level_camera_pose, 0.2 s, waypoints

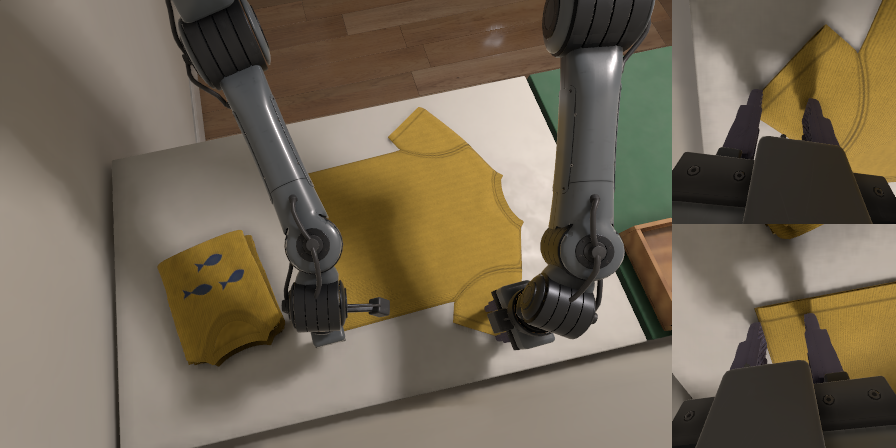R -41 738 76, 0 100 0, -25 0 97, 40. L 268 738 72, 0 100 0, -25 0 97, 42. Base. Camera 764, -3 94 33, 100 3 0
R490685269500600500475500597040 L567684268500600500475500597042 B500500500

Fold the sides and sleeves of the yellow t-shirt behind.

hold
